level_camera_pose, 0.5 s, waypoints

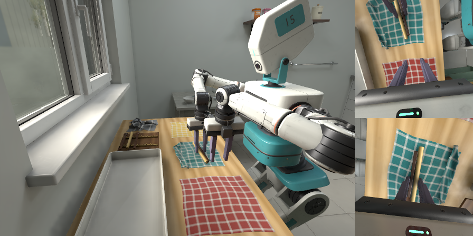R 107 469 822, 0 100 0, -98 0 -22, 28. L 154 393 630, -2 99 17, 99 0 10, 42. Base. Camera 485, -1 34 94, 100 1 0
R527617456500600500402500478028 L538598408498599517599500510042 B500500500

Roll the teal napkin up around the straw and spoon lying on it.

R525616455500600500402500481026
